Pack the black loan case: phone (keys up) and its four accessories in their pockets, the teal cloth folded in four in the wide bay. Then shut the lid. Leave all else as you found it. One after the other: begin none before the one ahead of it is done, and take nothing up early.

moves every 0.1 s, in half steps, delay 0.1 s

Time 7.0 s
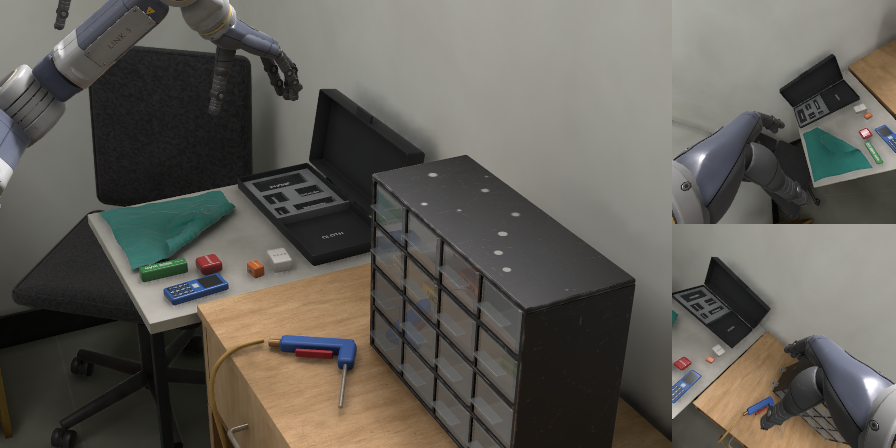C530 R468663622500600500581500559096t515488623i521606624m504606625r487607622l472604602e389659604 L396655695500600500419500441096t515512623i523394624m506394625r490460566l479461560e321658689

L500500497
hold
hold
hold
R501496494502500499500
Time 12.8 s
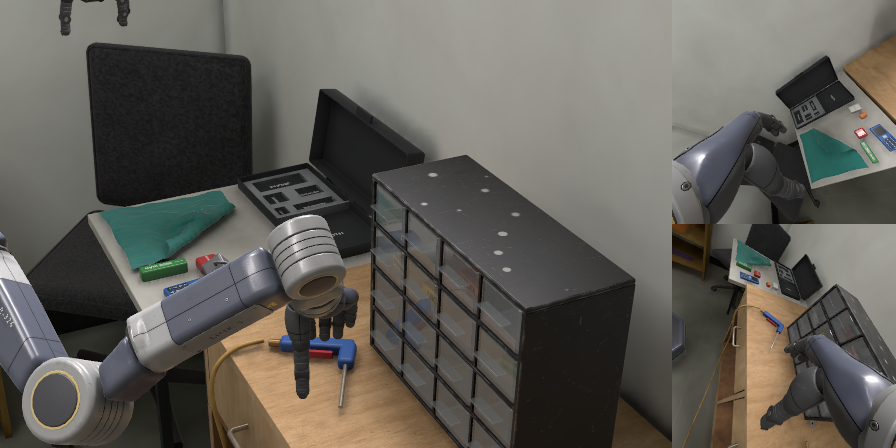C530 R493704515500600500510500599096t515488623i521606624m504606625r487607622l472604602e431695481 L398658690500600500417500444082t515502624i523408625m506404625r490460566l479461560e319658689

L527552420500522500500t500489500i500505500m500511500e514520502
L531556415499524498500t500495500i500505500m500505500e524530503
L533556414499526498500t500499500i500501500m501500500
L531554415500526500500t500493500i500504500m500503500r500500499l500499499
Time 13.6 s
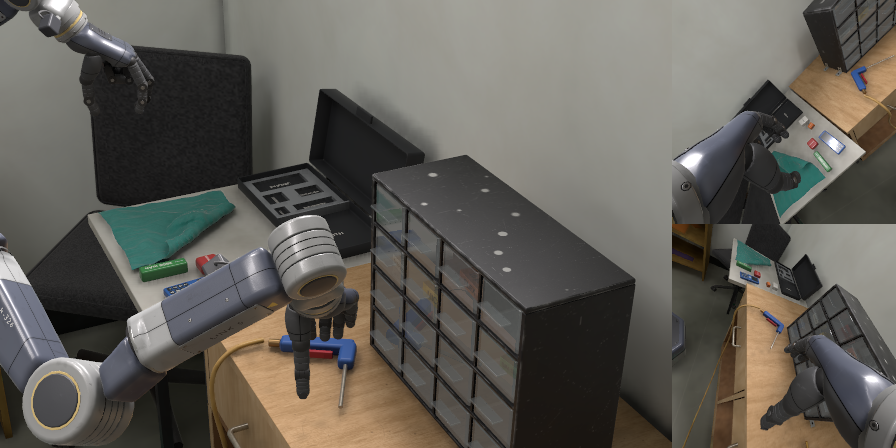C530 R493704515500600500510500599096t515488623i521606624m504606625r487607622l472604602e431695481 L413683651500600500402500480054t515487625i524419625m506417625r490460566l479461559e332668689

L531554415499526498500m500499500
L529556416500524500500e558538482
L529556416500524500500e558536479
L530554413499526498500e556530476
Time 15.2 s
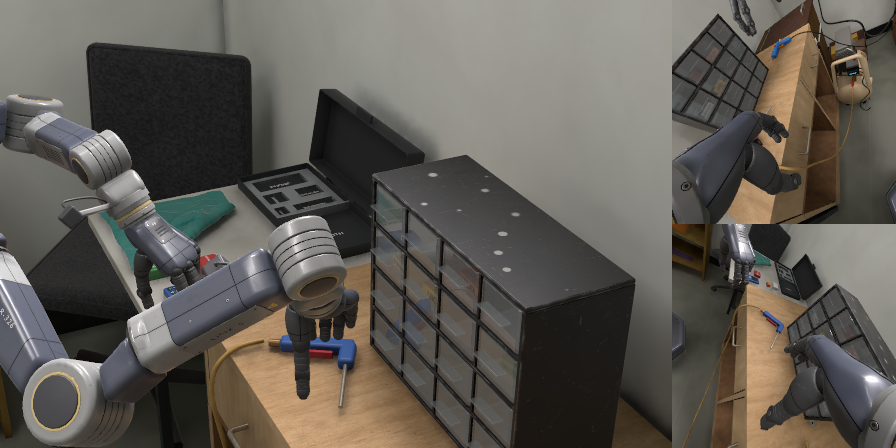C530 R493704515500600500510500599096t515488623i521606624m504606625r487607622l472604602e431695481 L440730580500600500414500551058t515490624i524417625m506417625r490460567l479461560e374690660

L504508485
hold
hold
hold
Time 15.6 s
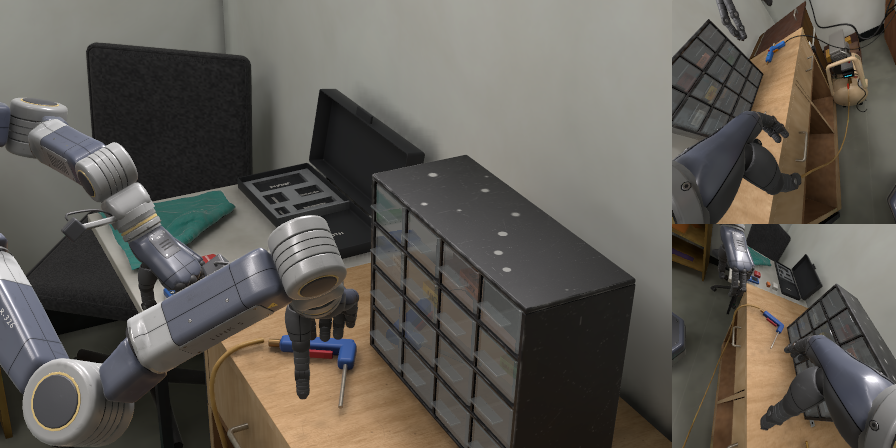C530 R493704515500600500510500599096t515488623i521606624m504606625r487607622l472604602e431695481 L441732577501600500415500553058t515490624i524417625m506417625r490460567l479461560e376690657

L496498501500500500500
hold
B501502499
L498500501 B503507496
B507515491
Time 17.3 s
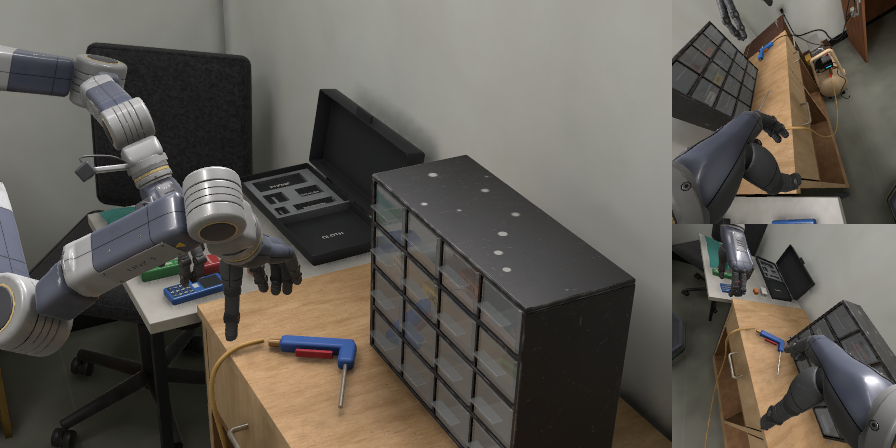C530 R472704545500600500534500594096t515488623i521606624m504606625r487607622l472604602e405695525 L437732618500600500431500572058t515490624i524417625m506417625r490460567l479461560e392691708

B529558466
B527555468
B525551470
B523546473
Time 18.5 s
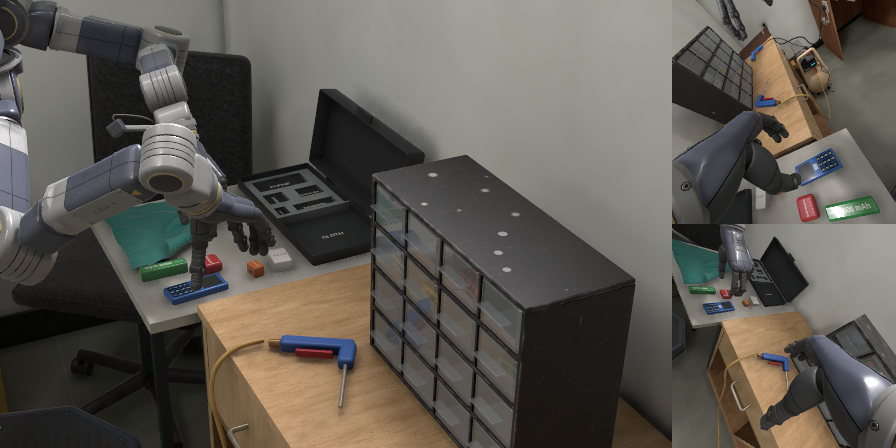C530 R461704571500600500551500586096t515488623i521606624m504606625r487607622l472604602e391695566 L440732649500600500445500584058t515490624i524417625m506417625r490460567l479461560e415690749

hold
hold
hold
hold
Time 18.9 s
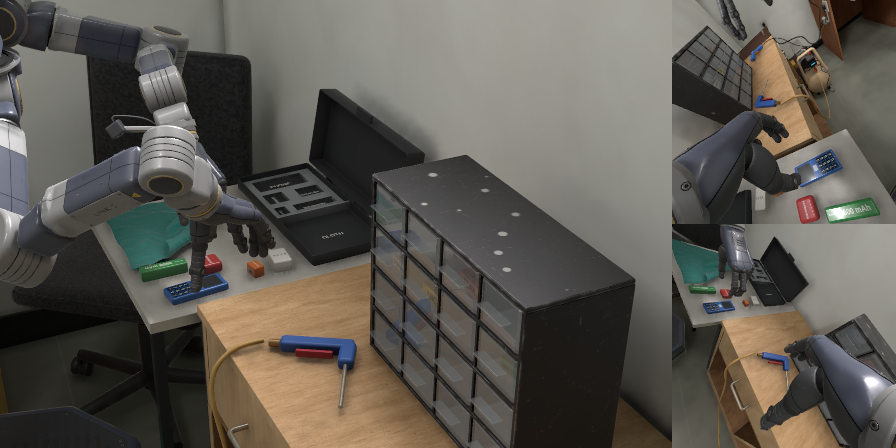C530 R461704571500600500551500586096t515488623i521606624m504606625r487607622l472604602e391695566 L440732649500600500445500584058t515490624i524417625m506417625r490460567l479461560e415691749

hold
hold
hold
Ri501500500r500489501l500498501
Ri502500500m501500500r500458494l502476507
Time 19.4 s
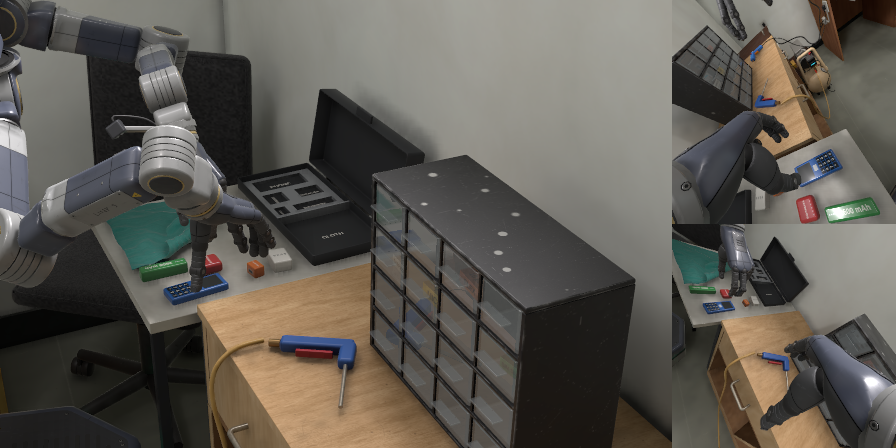C530 R461704571500600500551500586096t515488623i521606624m504606625r487607622l472604602e391695566 L440732649500600500445500584058t515490624i524417625m506417625r490460567l479461560e415691749

Ri502500500m502500500r502437467l506446496
Rm502500500r503451448l507440468
Rl504464455
Rl501491466
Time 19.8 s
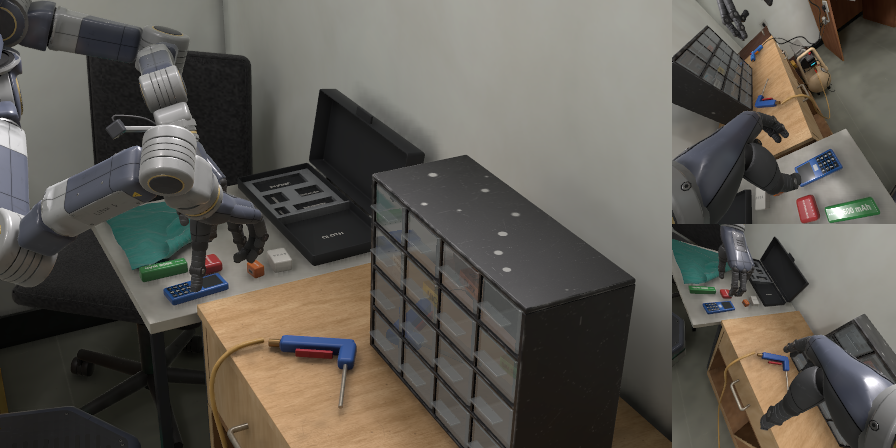C530 R461704571500600500551500586096t515488623i523605624m506606625r489542589l477548596e391695566 L440732649500600500445500584058t515490624i524417625m506417625r490460567l479461560e415691749

Rl500501488
Rr500501495l501500495
Rl501500496 L497508502
Rl500501497 L495522503500502500500
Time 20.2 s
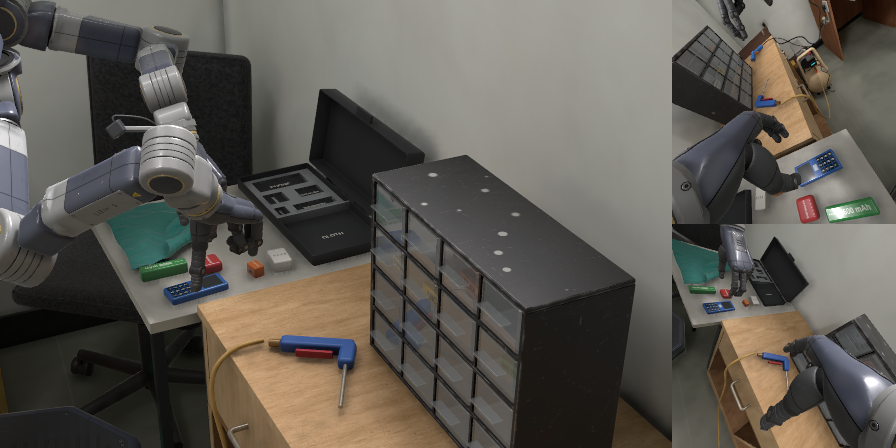C530 R461704571500600500551500586096t515488623i523606624m506606625r490540568l479538562e391695566 L440732649500600500445500584058t515490624i524417625m506417625r490460567l479461560e414691749

L496540505
L495558506500504500500
L493560505
L493546505500502500500e491518501
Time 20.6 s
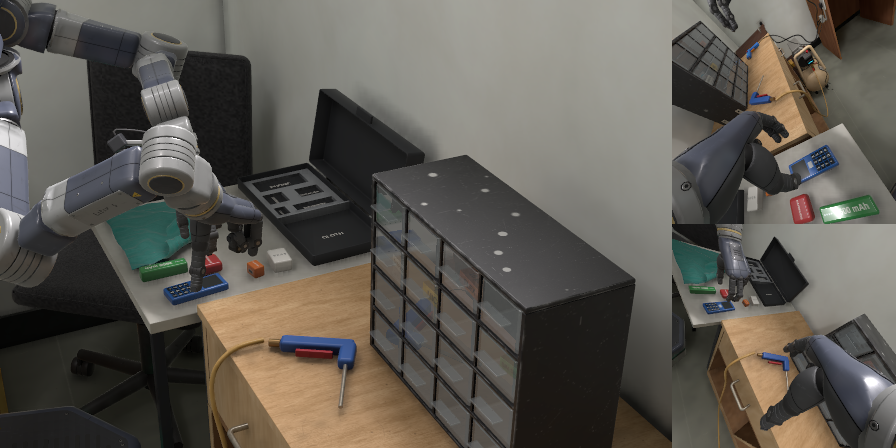C530 R461704571500600500551500586096t515488623i523606624m506606625r490540566l479539560e391695566 L439743650500600500447500585058t515490624i524417625m506417625r490460567l479461560e412697750

L495526503
hold
hold
hold
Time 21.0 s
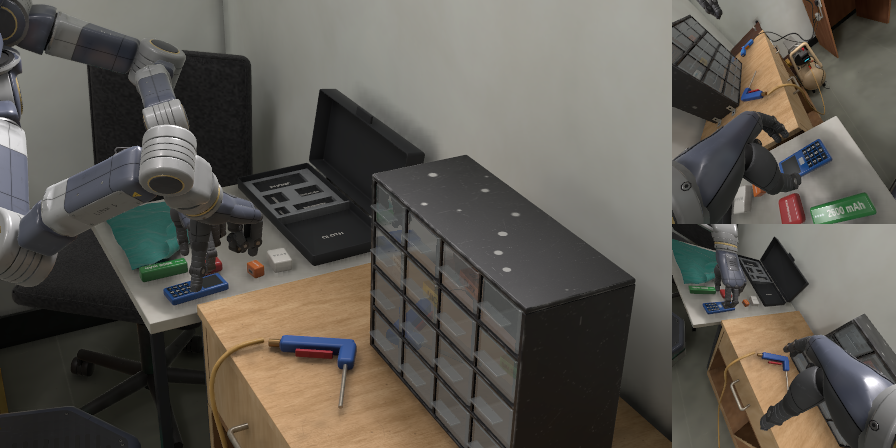C530 R461704571500600500551500586096t515488623i523606624m506606625r490540566l478539560e391694566 L439748650500600500448500585058t515490624i524417625m506417625r490460567l479461560e411698750

hold
hold
L497496502
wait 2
L497500502
L497510502
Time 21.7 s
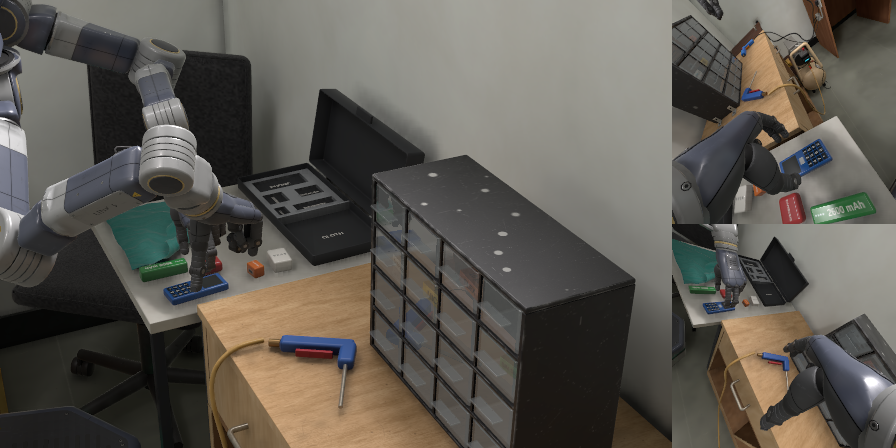C530 R461704571500600500551500586096t515488623i523606624m506606625r490540566l478539560e391694566 L439747650500600500448500585058t515490624i524417625m506417625r490460567l479461560e411698750

L498522504
L499534506
L499540506
L498534504
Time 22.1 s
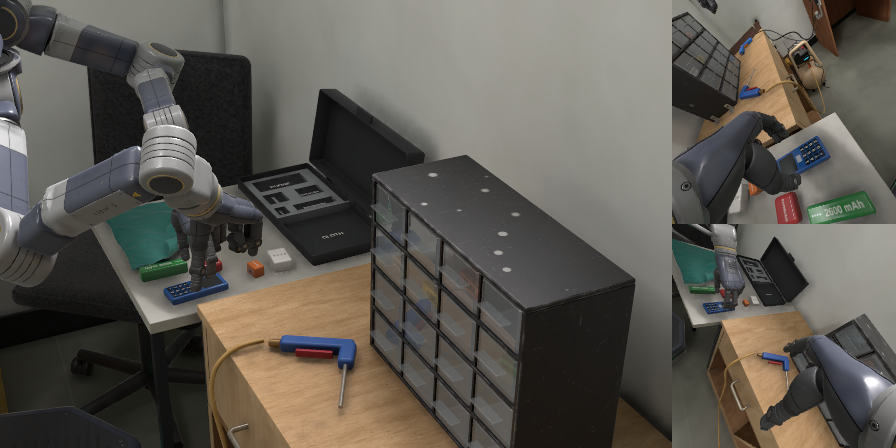C530 R461704571500600500551500586096t515488623i523606624m506606625r490540566l479539560e391694566 L439753651500600500448500585058t515490624i524417625m506417625r490460567l479461560e409702750

L497526502
L498520501
L498520501
L498518501499502498500e500502497
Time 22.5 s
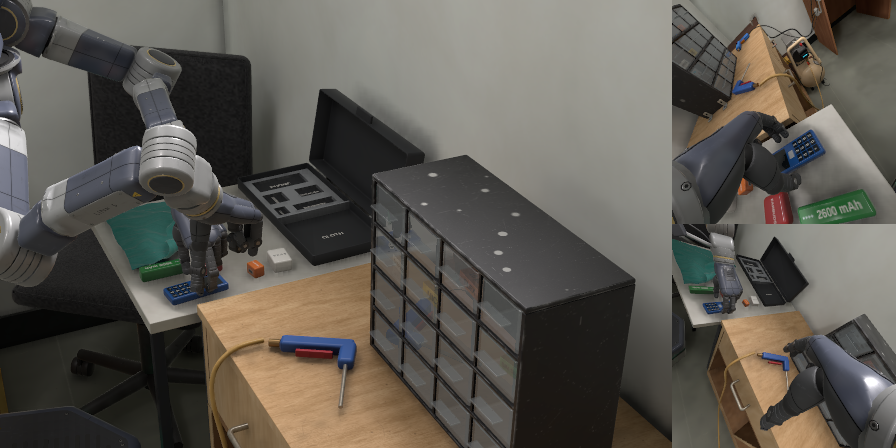C530 R461704571500600500551500586096t515488623i523606624m506606625r490540566l479539560e391694566 L439758651500600500448500585058t515490624i524417625m506417625r490460567l479461560e408704750

L498516501
L498510501500500500500
hold
L497500502
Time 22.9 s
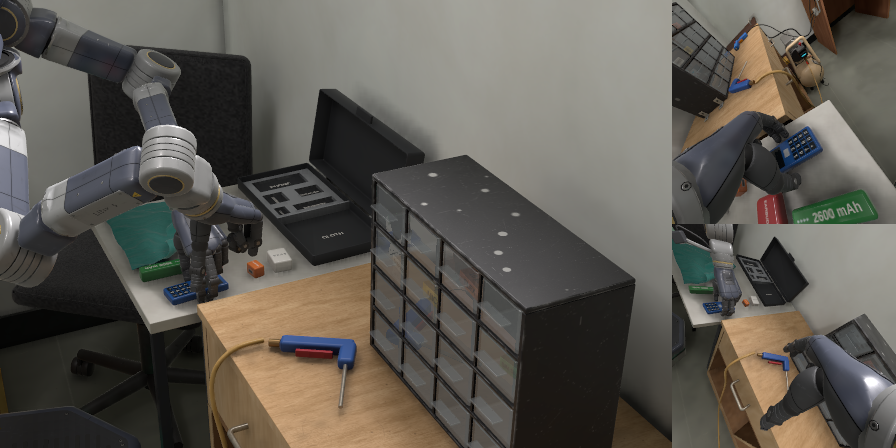C530 R461704571500600500551500586096t515488623i523606624m506606625r490540566l479539560e391695566 L439762651500600500448500586058t515490624i524417625m506417625r490460567l479461560e408705750

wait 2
L498496501
L500492500t500495500i500504500m500504500
L500490500i500505500m500505500
L498492501t500495500i500505500m500505500
Lt500496500i500505500m500505500
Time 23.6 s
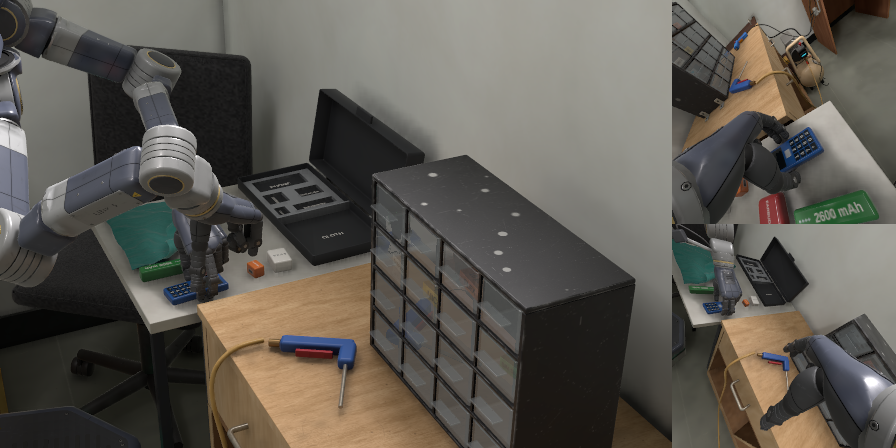C530 R461704571500600500551500586096t515488623i523606624m506606625r490540566l478539560e391695566 L439761651500600500448500586052t515487624i524420625m506420625r490460567l479461560e408704750

Lt500496500i500505500m500505500
Lt500496500i500505500m500505500
Lt500496500i500505500m500505500
Lt500497500i500501500m500501500r500500499
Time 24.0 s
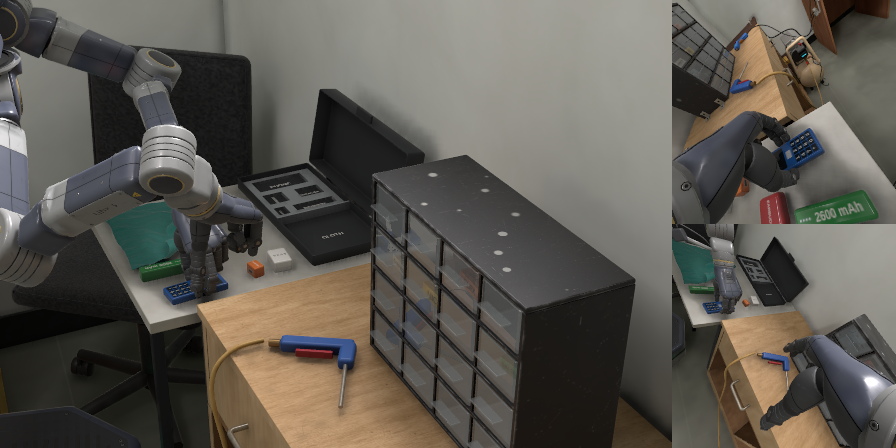C530 R461704571500600500551500586096t515488623i523606624m506606625r490540566l478539560e391695566 L439760651500600500448500586043t515483625i524426625m506425625r490460567l479461560e408704750

Lt501490498i499503499m500503498r500500498l500500498
Lt501483497i499506499m500506498r500500497
Lt501483497i499508499m500508498r500500497l501500497
L498496501t501483497i499510498m500510498r500500497
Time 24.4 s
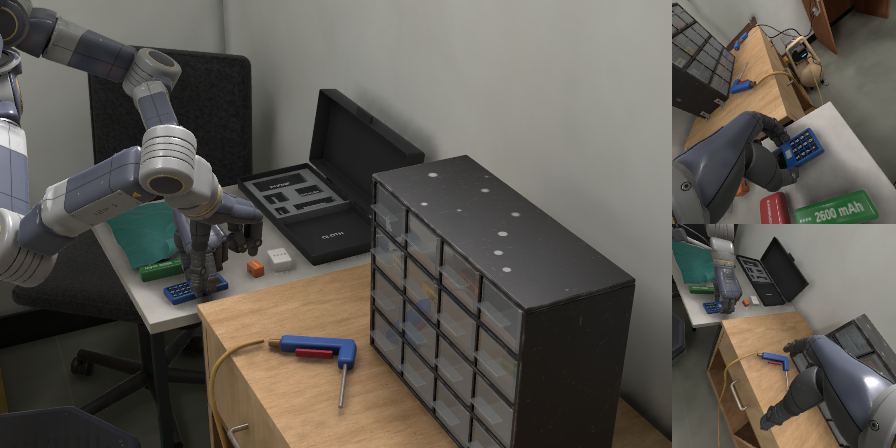C530 R461704571500600500551500586096t515488623i523606624m506606625r490540566l478539560e391695566 L439761651500600500448500586040t515481624i524426625m506426625r490460564l478461558e408704750

L498482501r500500497l501499497
L498466501r500500497
L501446512t501482496r500500497l500500498
L504436527r500499497l500500498
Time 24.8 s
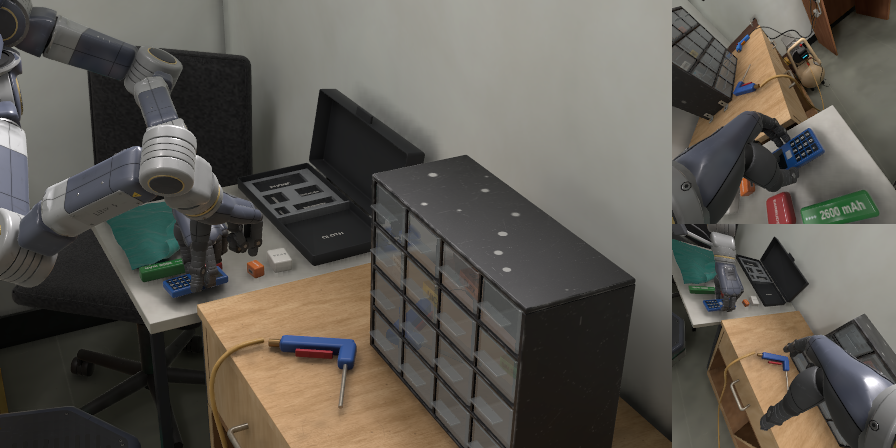C530 R461704571500600500551500586096t515488623i523606624m506606625r490540566l478539560e391695566 L439754652500600500448500586040t515481624i523427625m506427625r490460560l479460555e409702751

L513452557e497476548
L522478587500502500500r500499498l500499498e482484569
L528492603e469492578
L528498607500502500500e464496574
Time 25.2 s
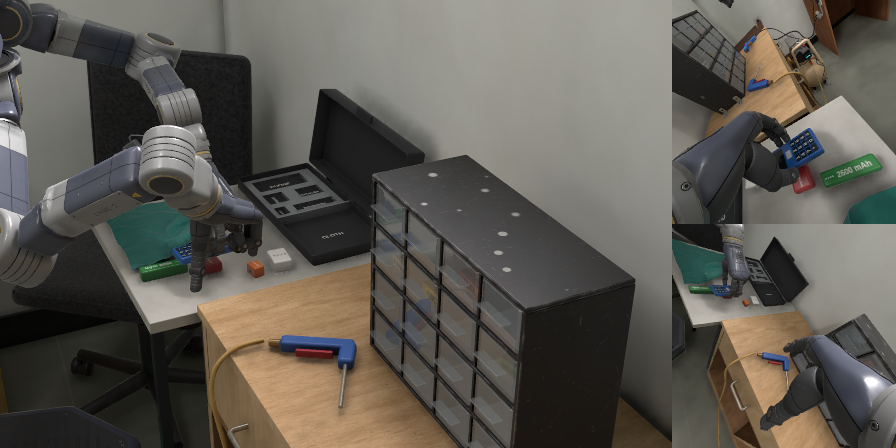C530 R461704571500600500551500586096t515488623i523606624m506606625r490540566l479539560e391695566 L443747665500600500449500586039t515481624i523427625m506427625r490459558l479459552e408698761

L528500607r499499499l500499499e460498569
L530498606500502500500e457498561
L530498606e457496554
L528498607501502502500r500498499e460496547
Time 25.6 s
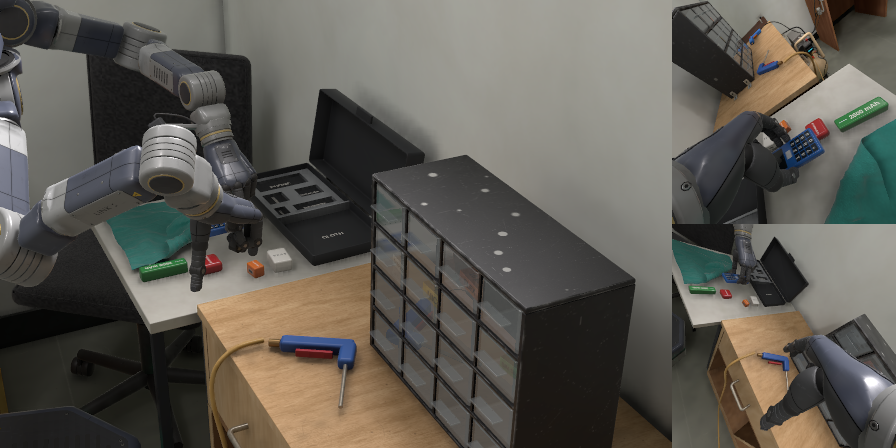C530 R461704571500600500551500586096t515488623i523606624m506606625r490540566l478539560e391694566 L450747688500600499450501587039t515481624i523427625m506427625r490458557l478458551e399698777

L528498607e463498541
L528498607500502500500e464498535
L527500605500504500500e468498527
L527500605e473498521
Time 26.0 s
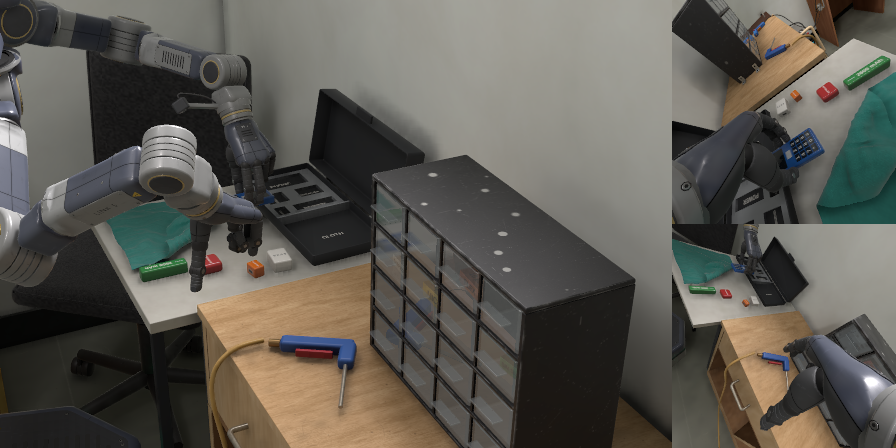C530 R461704571500600500551500586096t515488623i523606624m506606625r490540566l478539560e391694566 L458747714500600499452500587039t515481624i523427625m506427625r490457556l478458551e388697788

L528500607502502499500e480498517
L530498606502502499500e485496513
L530498606e494494509
L529500604500502500500e499492506
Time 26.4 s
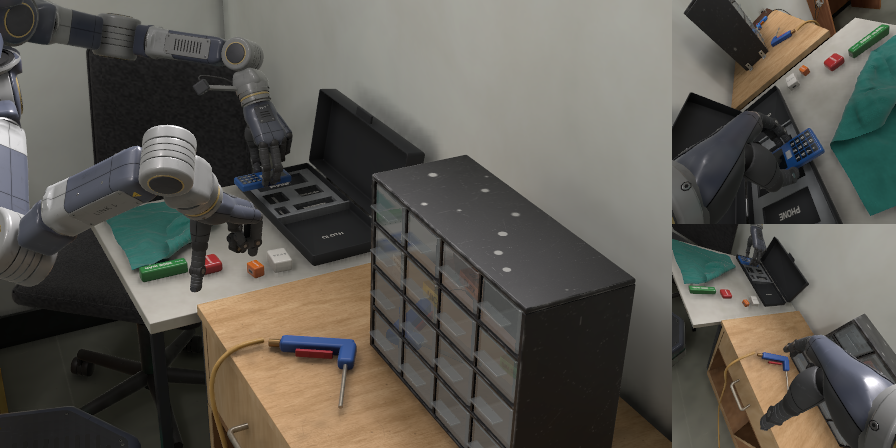C530 R461704571500600500551500586096t515488623i523606624m506606625r490540566l478539560e391695566 L465747737500600500453500588039t515481624i523427625m506427625r490457556l478458551e384697791

L522506592e504496499
L517512573e509496496
L511522544
L504526519502502499500
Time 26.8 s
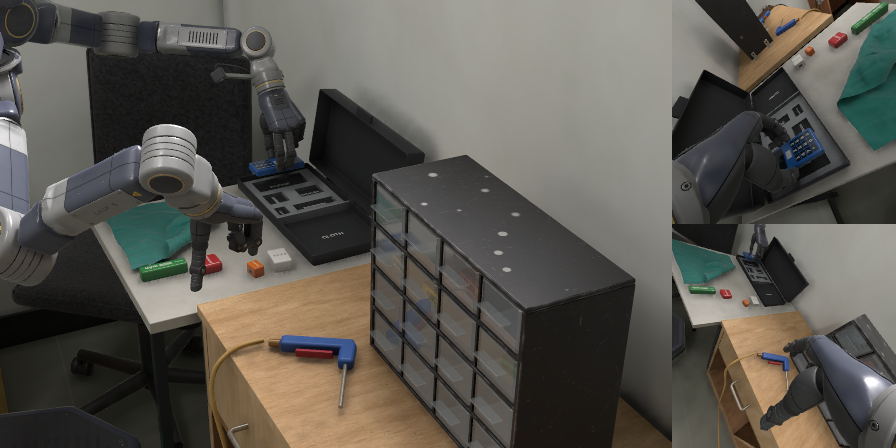C530 R461704571500600500551500586096t515488623i523606624m506606625r490540566l478539560e391694566 L469750753500600499453500588039t515481624i523427625m506427625r490457556l478458551e384696791

L499518506
hold
hold
hold
hold
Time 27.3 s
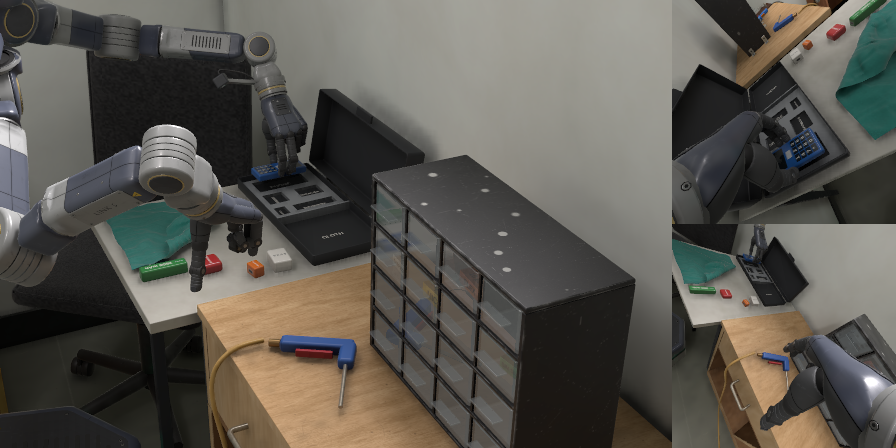C530 R461704571500600500551500586096t515488623i523606624m506606625r490540566l478539560e391695566 L470753754500600500454500589039t515481624i523427625m506427625r490457556l478458551e385697790

L499502498503500500500
L500506497507500503500
L502510496512500504500
L502512496515500504500
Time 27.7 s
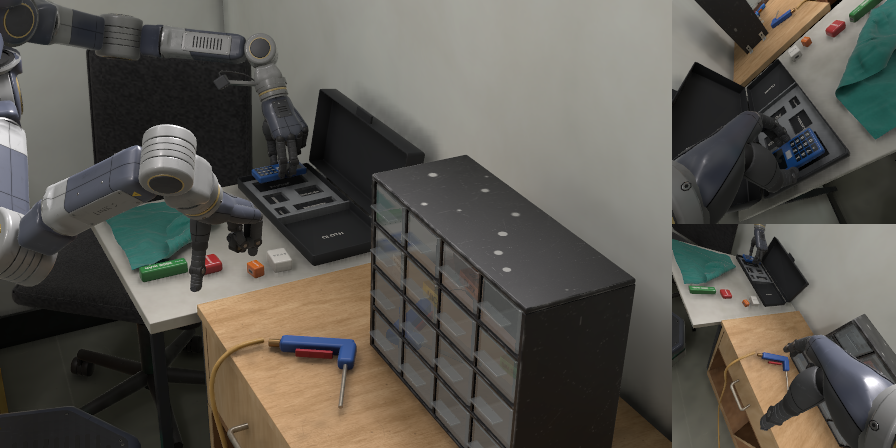C530 R461704571500600500551500586096t515488623i523606624m506606625r490540566l478539560e391695566 L470754754499600503454496589039t515481624i523427625m506427625r490457556l478458551e385697790

L500508497514500502500
L500506497510500500500
L499508498506500501500
L497508500
